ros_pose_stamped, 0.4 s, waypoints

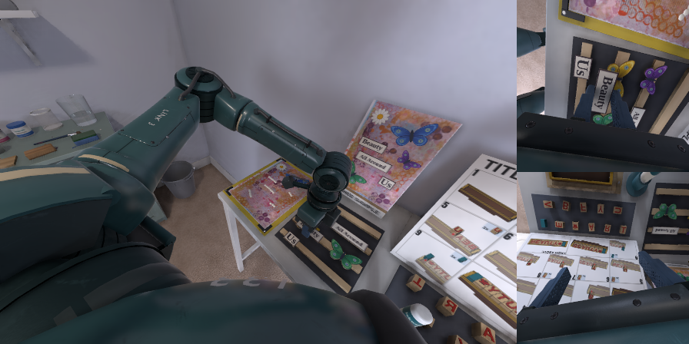R 398 -286 269, 0 0 -100, 0 100 0, 110. L 377 50 54, -1 0 -100, 96 -27 0, 27. Base. Camera 100 44 485, 62 39 -68, 53 -85 0
right_pose: {position: {x: 0.3976, y: -0.2857, z: 0.2687}, orientation: {x: 0.000, y: 1.000, z: 0.000, w: 0.000}}
right_gripper: {position: 0.1100}
left_pose: {position: {x: 0.3775, y: 0.0499, z: 0.0540}, orientation: {x: 0.796, y: 0.606, z: -0.003, w: 0.000}}
left_gripper: {position: 0.0271}
base: {forward: 0.0000, left: 0.0000, turn_left: 0.000}

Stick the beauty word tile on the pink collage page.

right_pose: {position: {x: 0.3975, y: -0.2858, z: 0.2688}, orientation: {x: 0.000, y: 1.000, z: 0.000, w: 0.000}}
left_pose: {position: {x: 0.4752, y: 0.1786, z: 0.0503}, orientation: {x: 0.801, y: 0.598, z: 0.000, w: 0.001}}
left_gripper: {position: 0.0212}
base: {forward: -0.0001, left: 0.0000, turn_left: 0.000}
